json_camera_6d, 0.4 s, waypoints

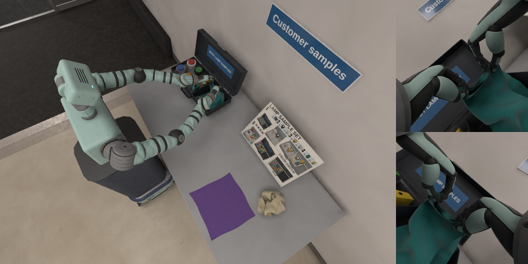R 137 -284 1323, 37 -15 92, 47 -82 -32, 0, tips 13 29 105, 19 42 106, 5 42 106. L 95 -341 1351, 64 20 74, -72 50 49, 0, tips 13 -37 102, 18 -47 105, 4 -46 104. Base. Camera 1207, -2 -44 -90
{"right": {"position": [0.137, -0.284, 1.323], "rotation": [-0.803, -0.549, 0.231, 0.470, -0.822, -0.321], "gripper": 0.000, "thumb": [0.013, 0.029, 0.105], "index": [0.019, 0.042, 0.106], "middle": [0.005, 0.042, 0.106]}, "left": {"position": [0.095, -0.341, 1.351], "rotation": [0.268, 0.845, -0.463, -0.717, 0.496, 0.490], "gripper": 0.000, "thumb": [0.013, -0.037, 0.102], "index": [0.018, -0.047, 0.105], "middle": [0.004, -0.046, 0.104]}, "base": [0.000, 0.000, 0.000]}

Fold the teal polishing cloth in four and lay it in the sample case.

{"right": {"position": [0.126, -0.286, 1.303], "rotation": [-0.804, -0.546, 0.236, 0.463, -0.824, -0.328], "gripper": 0.000, "thumb": [0.015, 0.049, 0.097], "index": [0.016, 0.030, 0.100], "middle": [0.004, 0.036, 0.103]}, "left": {"position": [0.084, -0.342, 1.331], "rotation": [0.272, 0.849, -0.453, -0.713, 0.494, 0.498], "gripper": 0.000, "thumb": [0.015, -0.047, 0.098], "index": [0.017, -0.038, 0.101], "middle": [0.004, -0.044, 0.103]}, "base": [0.000, 0.000, 0.000]}
